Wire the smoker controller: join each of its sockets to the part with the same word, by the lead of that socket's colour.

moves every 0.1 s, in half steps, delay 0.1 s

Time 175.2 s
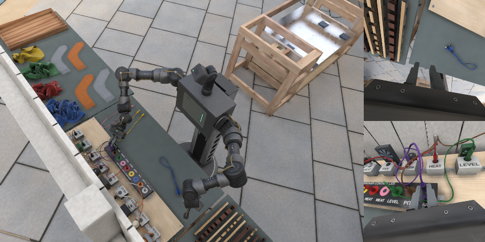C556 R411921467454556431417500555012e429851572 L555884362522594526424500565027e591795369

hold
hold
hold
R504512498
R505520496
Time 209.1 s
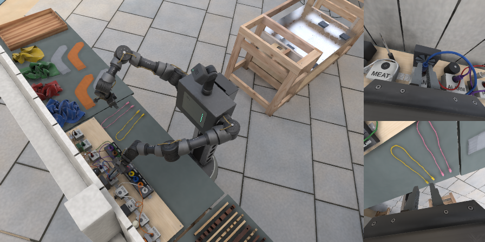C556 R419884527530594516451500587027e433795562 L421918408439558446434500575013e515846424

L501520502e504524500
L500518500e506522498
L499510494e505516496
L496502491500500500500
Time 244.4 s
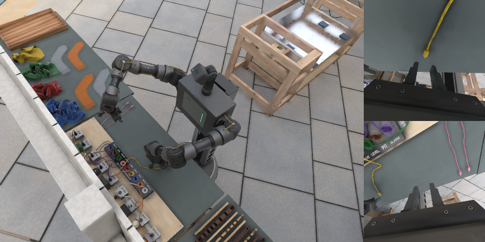C556 R429887504530594516451500587027e433798542 L521930441557581515475500597031e522831406

R454486611e503486577 L499500498500502500500
R465488587
R477492553
R488496529
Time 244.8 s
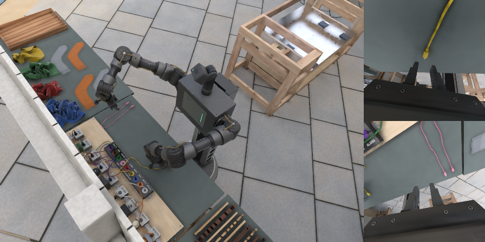C556 R420884525530594516451500587027e433795559 L521930441557581514476500597031e522832407

R496498511
hold
hold
L502522499498496501497
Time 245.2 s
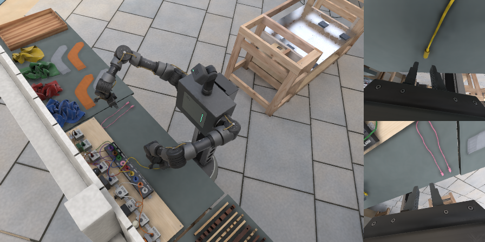C556 R419884527529594517451500587027e434795562 L521930440557581515476500597031e522832407

L502544499498494501500
L504552498500494500500
L500540500
L500528500
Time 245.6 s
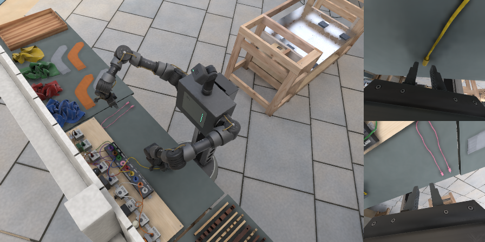C556 R419884527529594517451500587027e434795561 L521937440557581516473500596031e522837407

L500516500
L500508500
L500502500500500500496
hold
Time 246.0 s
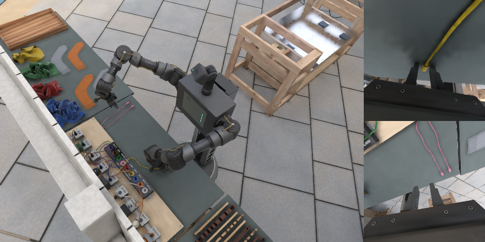C556 R419884527529594517451500587027e434795561 L521940440557581516473500596024e522840408

L500502500500500500476
hold
hold
hold
hold
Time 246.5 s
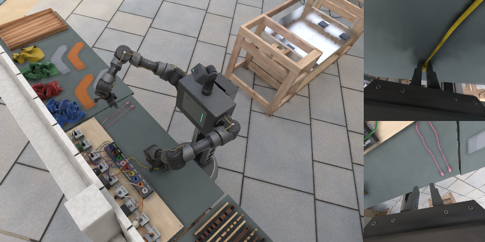C556 R419884527529594517451500587027e434795561 L521940440557581516473500596013e522840408

hold
L498478490499500503500e505472491
L492448477500500504500
L485412461498500512500
L481388451496500517500
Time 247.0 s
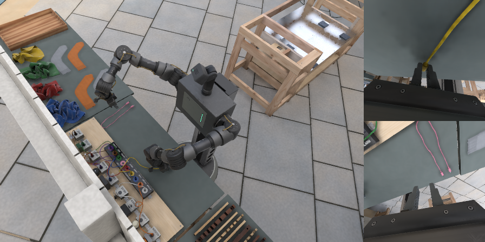C556 R419884527529594517451500587027e434795561 L520934437555582516473500596013e523835406

L479366440493502525500
L474354435492502532500
L470346430492502536500
L469348428491500539500e595368462
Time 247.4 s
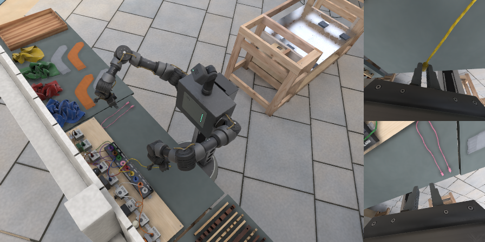C556 R419884527530594517451500587027e434795561 L515907426538592511474499596013e533812395

L466352421491500539500e601378472
L462360412489502541500e605396475
L458372396488502544500e605420475
L452382383489502546500e602440474
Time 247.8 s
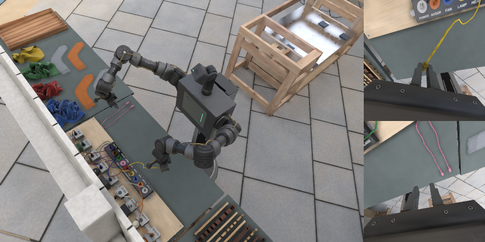C556 R419884527529594517451500587027e434795561 L508879409512599505475498597013e553788389

L449400370489502546500e593466473
L444416359487502547500e581486470
L440432349487502547500e568506466
L438446344487502547500e556522463
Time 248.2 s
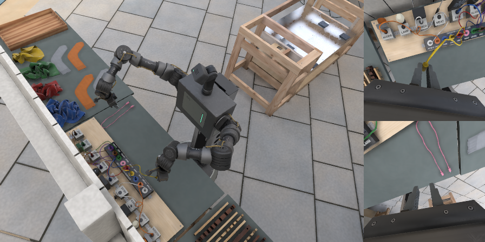C556 R419884527529594517451500587027e434795561 L497859384480598498477498597013e571780383

L439478341487500547500e543546458
L440518349487500547500e533568451
L448576379487500547500
L459626413488502544500
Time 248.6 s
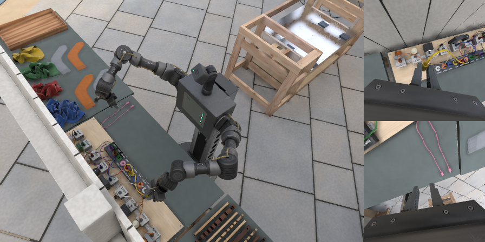C556 R419884527529594517451500587027e434795561 L485857354451587491479499598013e580787376

L471656453489502541500
L479668476491500541500e531640454
L481672491492500538500
L482666494494500533500
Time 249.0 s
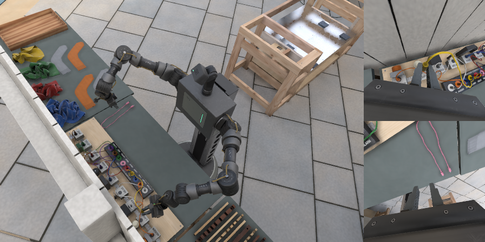C556 R419884527529594517451500587027e434795561 L480886344430570486480500598013e586812365

L484648498494500522500
L488624498497500512500
L490582502499500507500
L496550506
